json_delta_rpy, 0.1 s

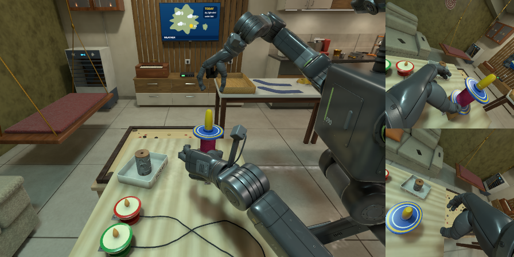R 460 -141 325, 0 0 -100, 97 -23 0, 54, tips 15 12 125, 23 81 126, 6 81 125, -10 40 66, -21 39 59. L 465 88 197, -3 -93 -37, -100 3 0, 80, tips 15 1 125, 24 -94 125, 6 -94 126, -10 -40 66, -22 -39 59. Base. Camera 422 574 537, 13 -87 -47, -99 -15 0

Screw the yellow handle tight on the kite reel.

{"right": {"position": {"x": 0.8, "y": -0.9, "z": 1.1}}, "left": {"position": {"x": 0.5, "y": -1.1, "z": -1.0}}}
